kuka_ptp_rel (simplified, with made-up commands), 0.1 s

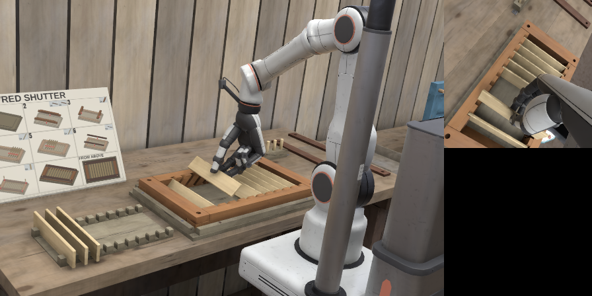R joints 8 -1 125 -12 64 64, 488 7 109, 6 65 -76, -1 -76 -65, 4, tips 22 55 177, 33 80 178, 9 79 178, -14 60 80, -31 60 73. Torso joints 465. Base. Camera -679 1062 725, 70 -63 -33, -64 -76 11

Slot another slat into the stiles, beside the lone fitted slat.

PTP_REL {A1 0.11, A2 0.27, A3 -0.37, A4 0.05, A5 0.47, A6 -0.67}
GRIP(0.0)
